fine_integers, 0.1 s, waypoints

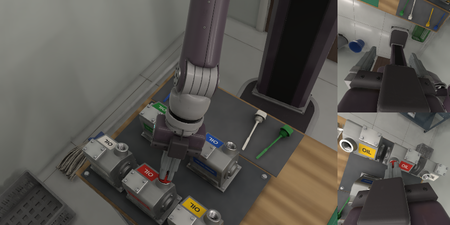R 706 -58 135, 48 -7 -87, 39 -88 28, 4. L 317 151 435, 0 0 -100, 0 -100 0, 94. Camera 901 136 771, -42 -35 -84, -52 85 -10
70639,-5785,13535,27890,6817,6923,409,31656,15116,43545,31413,-1,-19,9400

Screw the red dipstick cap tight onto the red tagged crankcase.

70656,-5778,13538,29483,1137,7534,2,31682,15117,43538,31417,-1,-3,9400
